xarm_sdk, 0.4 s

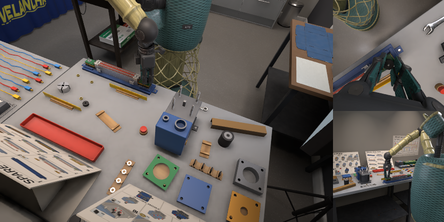R 552 -280 71, 0 1 -100, 100 8 0, 22. Base. Camera 1212 -364 668, -60 18 -78, 19 98 8
arm.set_servo_cartesian([552.3, -280.4, 71.0, -180.0, -0.4, 94.3])
arm.set_gripper_position(169)
base.move(0.0, 0.0, 0.0)

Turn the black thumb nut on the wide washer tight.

arm.set_servo_cartesian([552.4, -280.8, 71.7, -179.9, 0.1, 41.2])
arm.set_gripper_position(0)
base.move(-0.1, 0.0, 0.0)
